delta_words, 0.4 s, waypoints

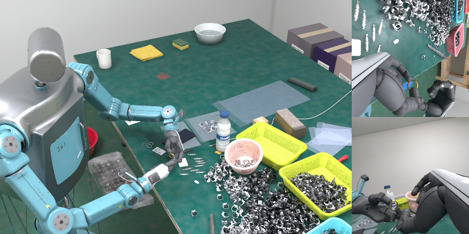R -51 1181 1376, 33 27 90, 83 -54 -14, 21, tips 17 22 107, 17 72 108, 6 43 74. L -38 1187 1419, -31 -10 -94, -50 -83 26, 8, tips 18 -30 107, 18 -62 108, 6 -45 64. Camera 1311, -1 57 82, 100 1 0

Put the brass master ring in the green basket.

R left 12 up 19 near 34 tipnear 16 tipleft 6t500500501i500500500m500500500 L right 47 up 22 away 16 tipaway 14 ccw 11 close 3t500498498i500504498m500500500
